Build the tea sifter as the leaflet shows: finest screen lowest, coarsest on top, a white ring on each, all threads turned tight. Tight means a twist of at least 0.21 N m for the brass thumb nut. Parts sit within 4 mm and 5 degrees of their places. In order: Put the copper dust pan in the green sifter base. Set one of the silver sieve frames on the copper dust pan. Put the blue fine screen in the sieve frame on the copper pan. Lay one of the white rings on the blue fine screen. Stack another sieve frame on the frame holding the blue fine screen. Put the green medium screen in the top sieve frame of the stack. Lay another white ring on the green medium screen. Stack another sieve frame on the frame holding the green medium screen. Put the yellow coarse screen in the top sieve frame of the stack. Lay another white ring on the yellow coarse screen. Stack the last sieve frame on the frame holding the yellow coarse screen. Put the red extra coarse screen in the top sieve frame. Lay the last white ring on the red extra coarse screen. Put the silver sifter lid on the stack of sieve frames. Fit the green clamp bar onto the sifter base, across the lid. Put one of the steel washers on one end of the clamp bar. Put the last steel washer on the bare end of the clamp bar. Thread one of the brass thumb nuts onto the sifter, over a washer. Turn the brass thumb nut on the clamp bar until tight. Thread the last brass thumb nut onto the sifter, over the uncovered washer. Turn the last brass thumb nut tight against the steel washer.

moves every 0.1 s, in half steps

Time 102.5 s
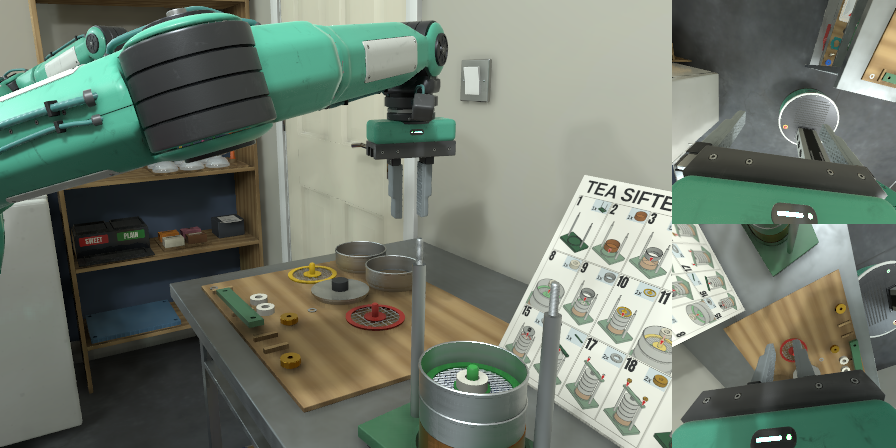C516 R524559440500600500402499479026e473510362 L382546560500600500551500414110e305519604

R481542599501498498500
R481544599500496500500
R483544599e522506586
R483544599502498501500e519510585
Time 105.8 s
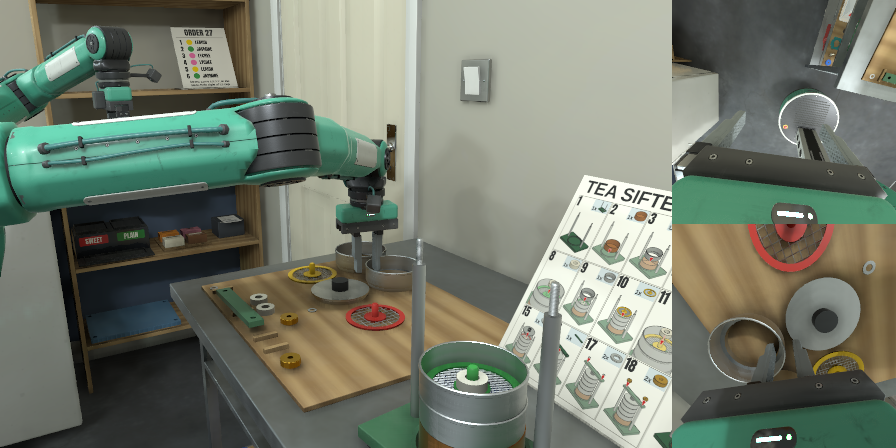C516 R514603508500600500404500474026e480528423 L381546560500600500551500414110e305519604

R499520496
R499510496
hold
hold
R499498498500500500474
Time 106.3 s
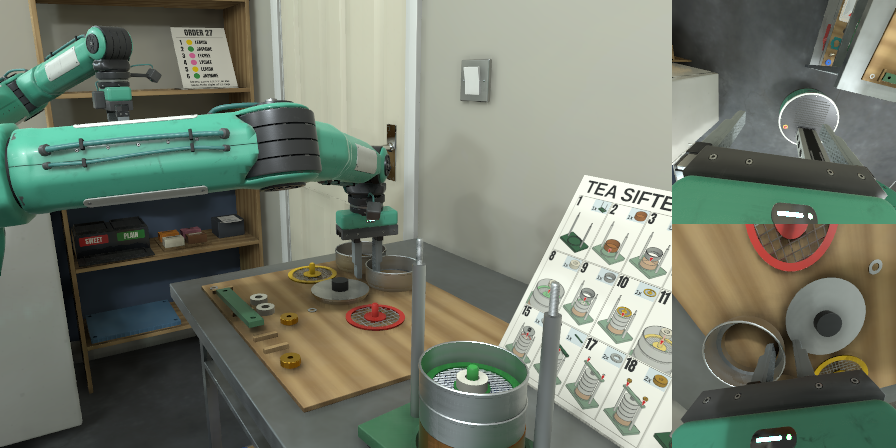C516 R513606508500600500404500474026e480529423 L381546560500600500551500414110e305519604

hold
hold
hold
hold
hold
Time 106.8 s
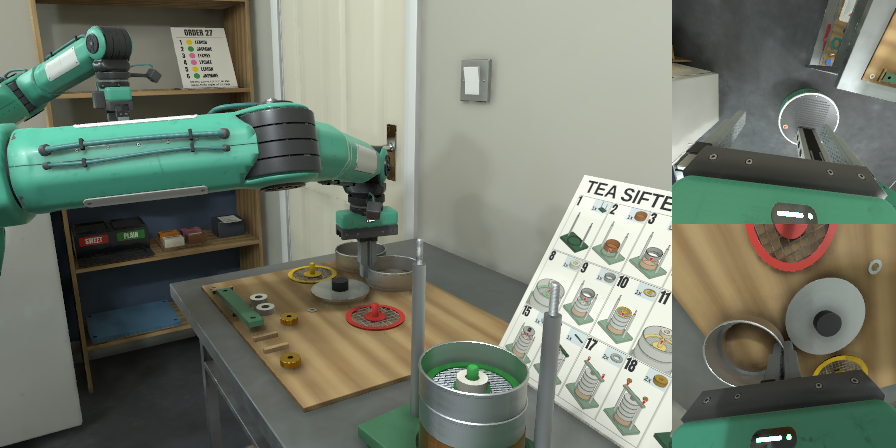C516 R513606508500600500404500474003e480529423 L381546560500600500551500414110e305519604

R501476498
R501450498
R499418496
R499400489
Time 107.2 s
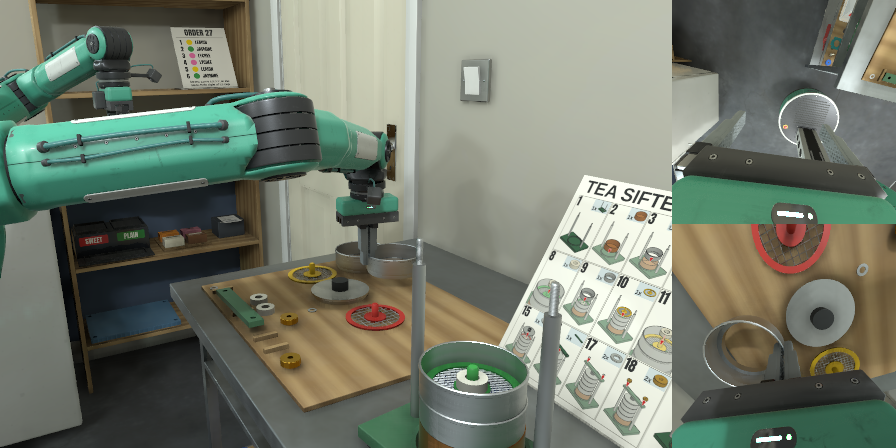C516 R514597508500600500404500474003e480525422 L381546560500600500551500414110e305519604

R508398467
R518412441
R526430418500502500500
R530446407e503472426
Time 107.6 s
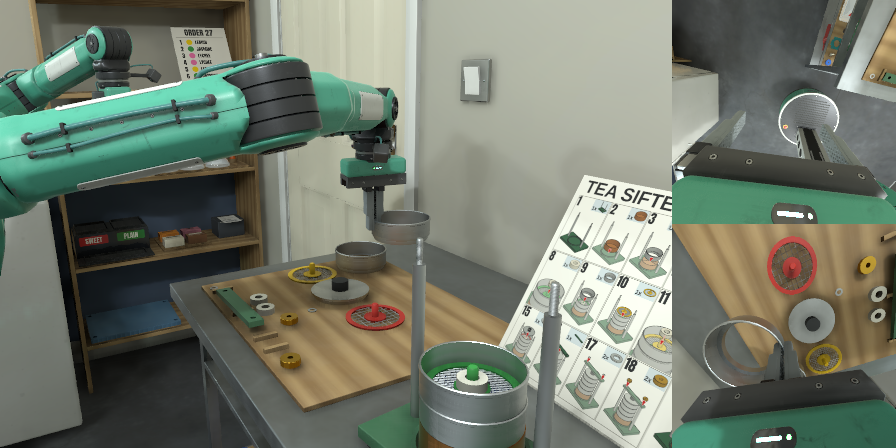C516 R517578497500600500403500474003e481515411 L381546560500600500551500414110e305519604

R532452401500502500500e501474425
R532452401
R531454403500502500500
R531454403500504500500
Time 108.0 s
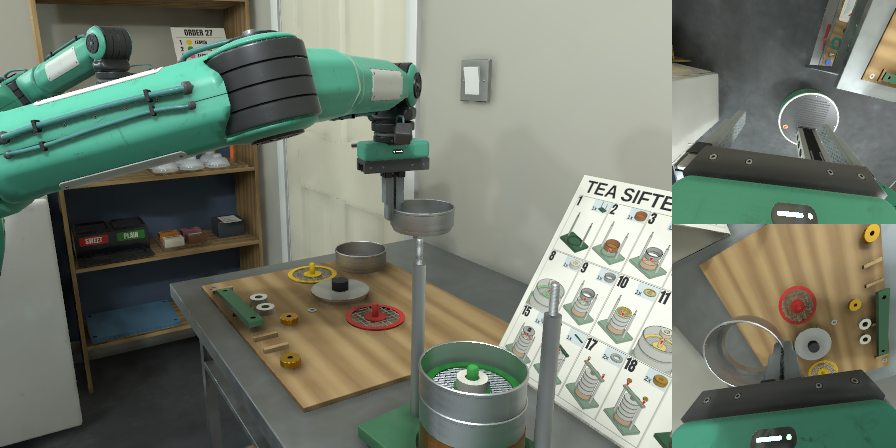C516 R524568477500600500403500475003e480511394 L381546560500600500551500414110e305519604

R531452403
R531452403500502500500
R531452403
R531454403498502499500
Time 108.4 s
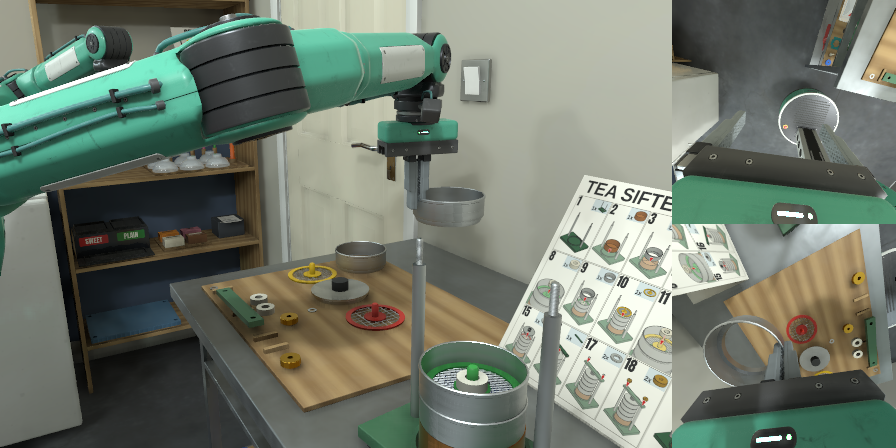C516 R530559456500600500403500477003e478509379 L381546560500600500551500414110e305519604

R530452405498504499500
R529452402
R529452402e482488455
R525456401500502500500
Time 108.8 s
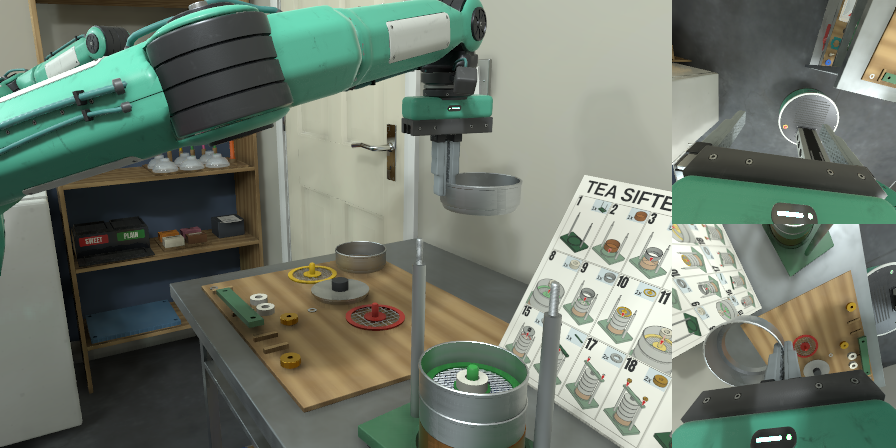C516 R537549435500600500402500479003e474507368 L382546560500600500551500414110e305519604

R515458400
R502466396501504498500
R486474394
R469484393
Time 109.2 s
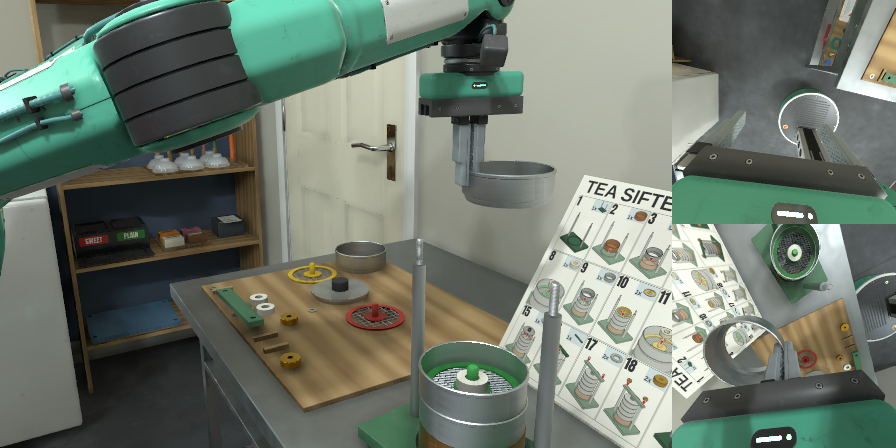C516 R538542413500600501402500481003e469507354 L382546560500600500551500414110e305519604

R457492398498502499500
R450496402
R447498405499502502500
R448502403499504502500
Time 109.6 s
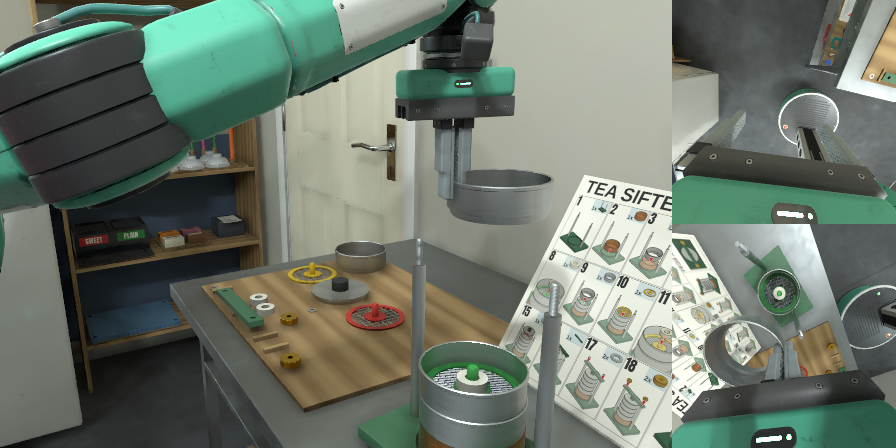C516 R528542392500600500402500482003e459514336 L382546560500600500551500414110e305519604

R451522412
R458548425
R473576452
R490590478
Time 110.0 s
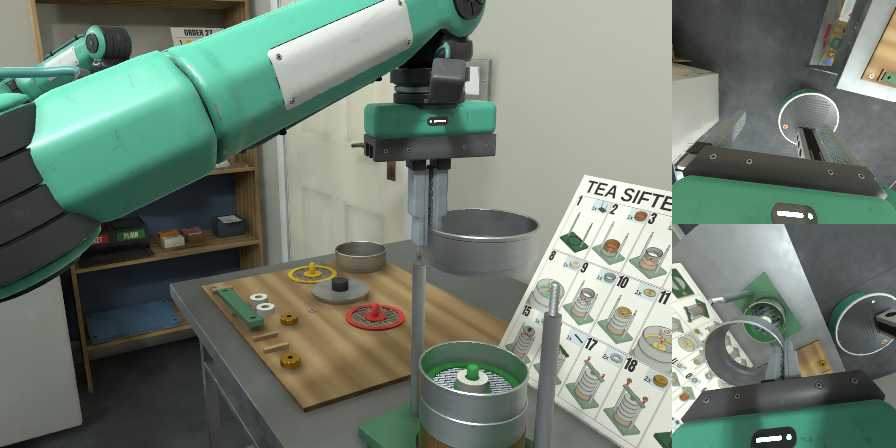C516 R520551377500600500401500484003e449524324 L381546560500600500551500414110e305519604

R497588495
R498572501
R498550501
R498530501
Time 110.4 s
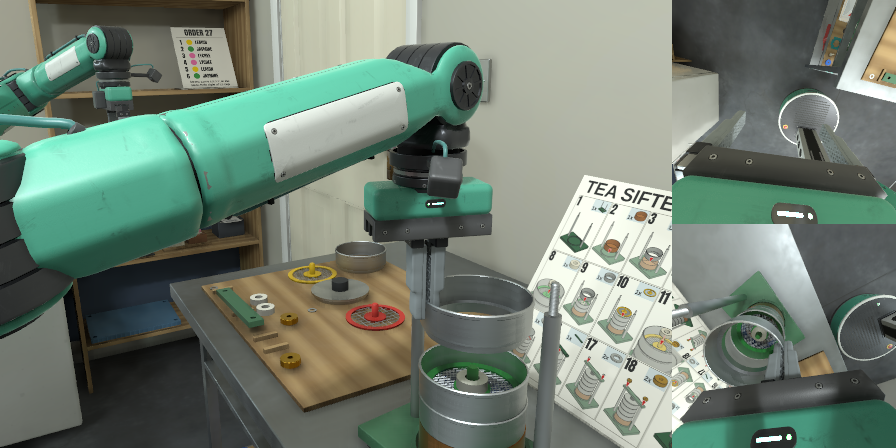C516 R520568376499600500401499484003e446528321 L382546560500600500551500414110e305519604

R498514499
hold
hold
hold
hold
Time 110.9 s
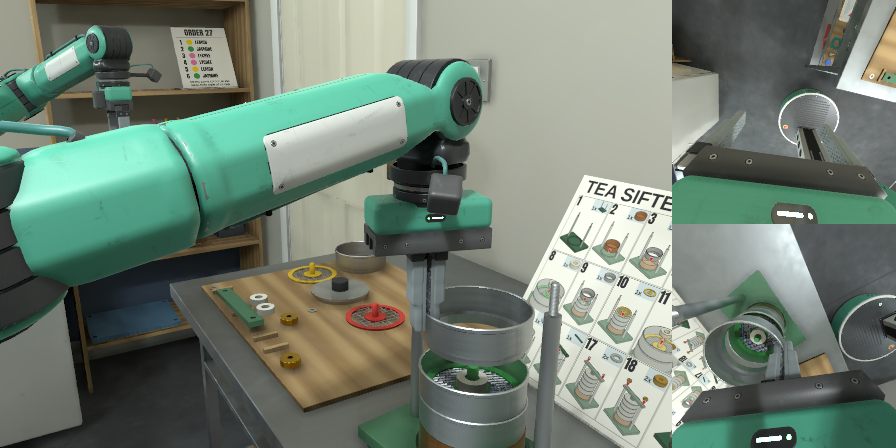C516 R520570376499600500401499484003e446529321 L382546560500600500551500414110e305519604

R498496501
R495496503
R494496505501500498500
hold
hold
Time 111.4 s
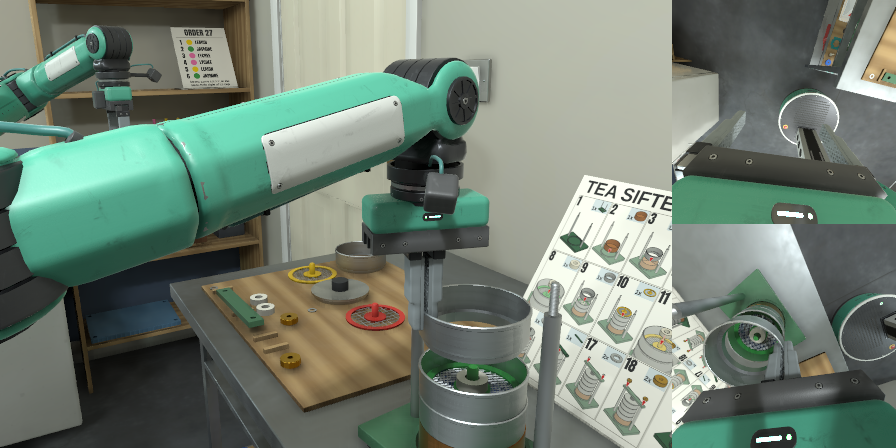C516 R519570376500600500401500484003e446529321 L382546560500600500551500414110e305519604

R498496499
hold
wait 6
R498510499
R498522499
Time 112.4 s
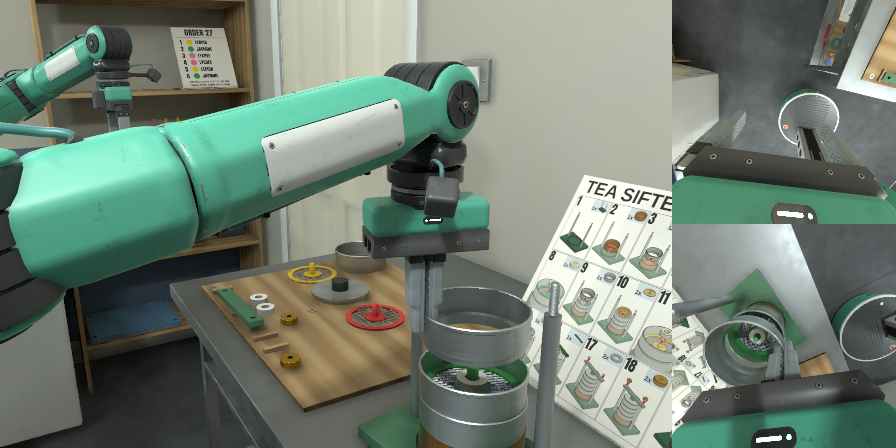C516 R519571376500600500401500484003e446529321 L382546560500600500551500414110e305519604

R498528499
R499524502
R498518501
R498512501
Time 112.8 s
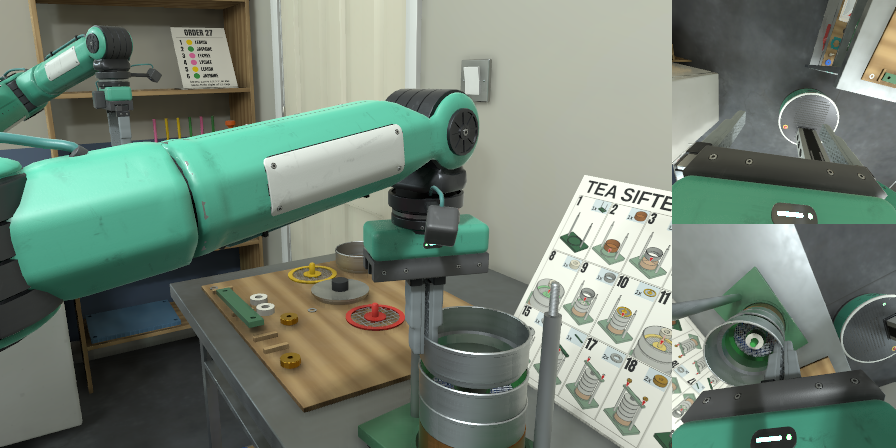C516 R519577376500600500401500484003e446530321 L382546560500600500551500414110e305519604

R498512499
R498512499
R498506499
hold
hold
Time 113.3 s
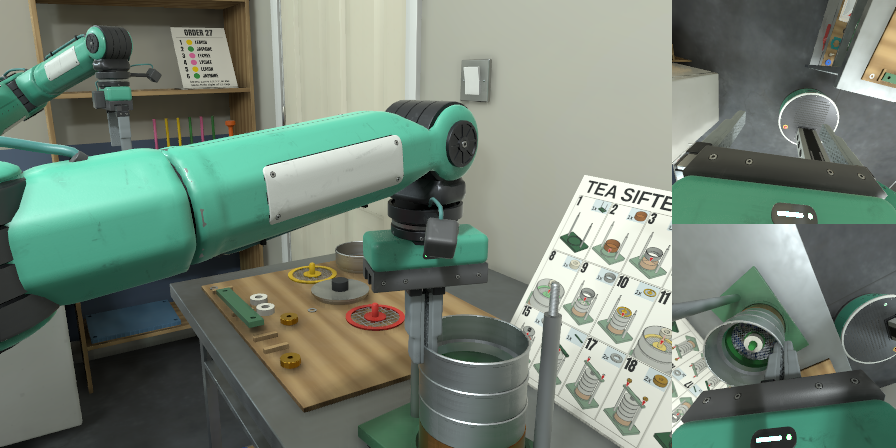C516 R519579376500600500401500484003e445530320 L382546560500600500551500414110e305519604

R498500501500500500517
hold
hold
hold
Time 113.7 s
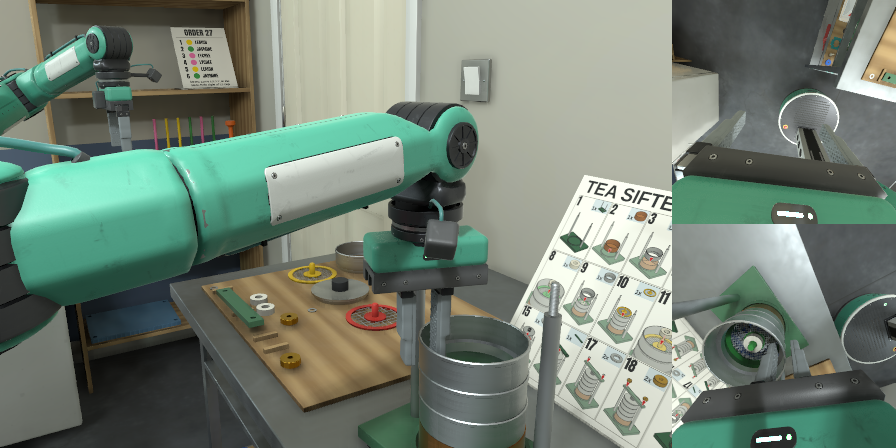C516 R519579376500600500401500484020e446530321 L382546560500600500551500414110e305519604

R498484499e501490502
R498464499
R498436499
R496410499
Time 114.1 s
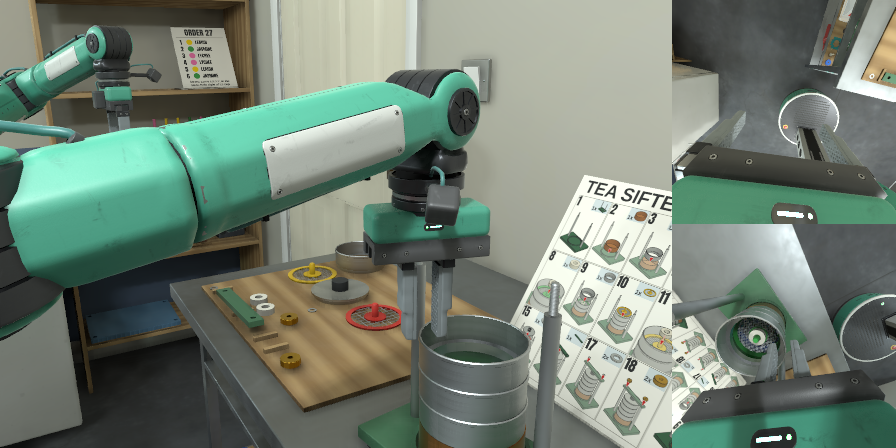C516 R520570376500600500401500484020e446529321 L382546560500600500551500414110e305518604

R494394505
R494388513e517466520
R488406534500500500510
R480432567500496500500
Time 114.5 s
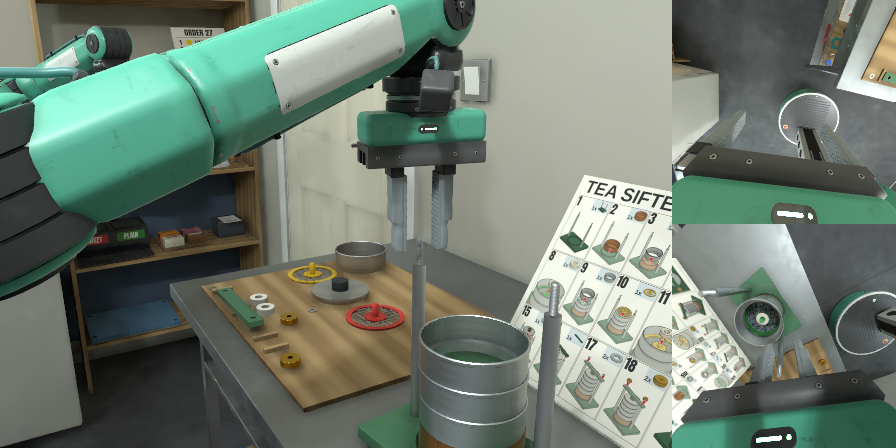C516 R518549381500600500401500483030e449523324 L382546560500600500551500414110e305519604

R476466593498492499500
R474486607498492499500
R472500608500494500500e533470543
R470510608502492501500e534470548
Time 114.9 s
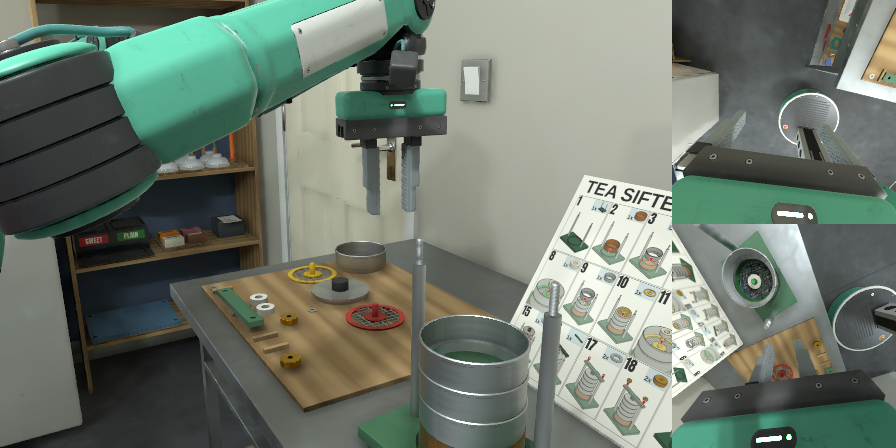C516 R513547404500600499402500478030e456516333 L382546560500600500551500414110e305519604

R471516604502492501500e533472550
R473524605502492501500
R475532603500492500500
R474536601500494500500
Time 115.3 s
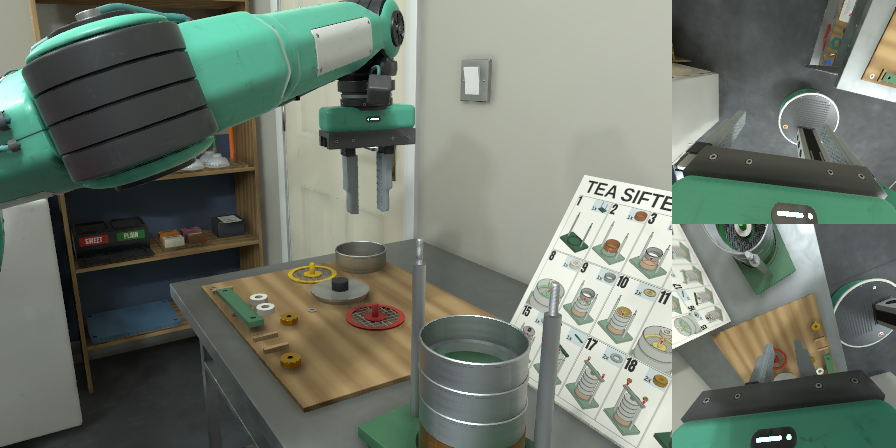C516 R508553426500600499404500472030e463511344 L382546560500600500551500414110e305519604

R474538601502494501500
R474538601502492501500e535486571
R474538601502492501500e533486577
R475538599501492498500e532490581
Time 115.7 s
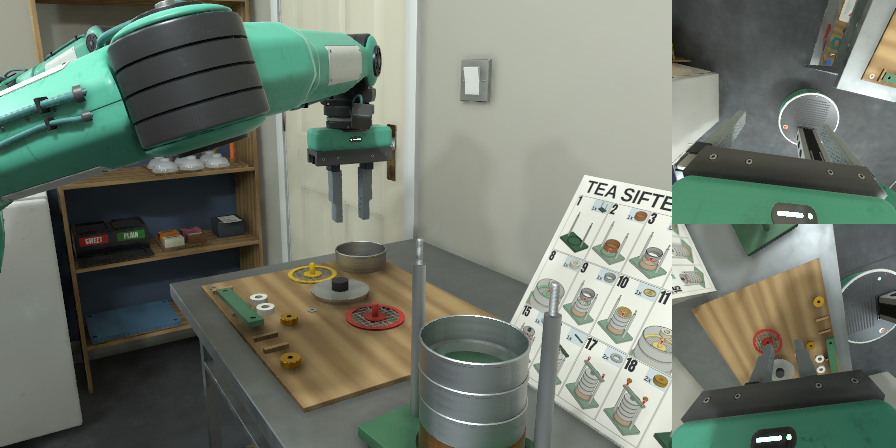C516 R503562448500600500406500467030e471508359 L381546560500600500551500414110e305519604

R475538599500492500500
R474538601502492501500
R474538601502494501500
R475538599502494499500
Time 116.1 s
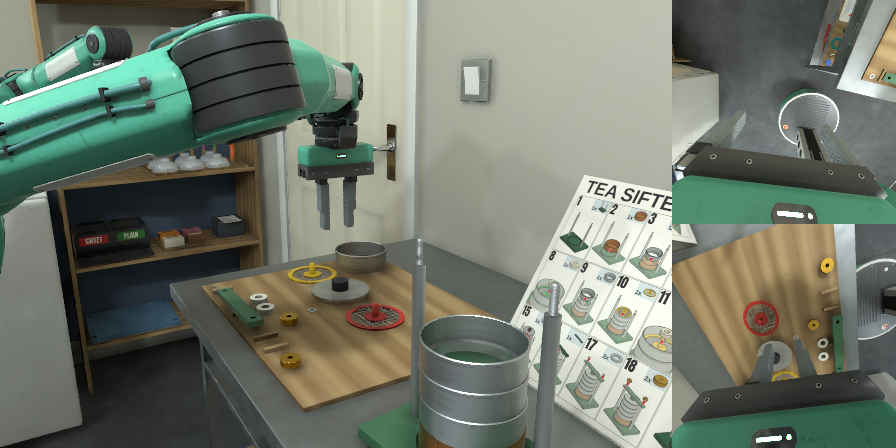C516 R498570470500600499407499462030e477508377 L382546560500600500551500414110e305519604

R475538599502492499500
R473538598500492500500e512508600
R475538599500492500500e507510602
R474538601500492500500e503514603
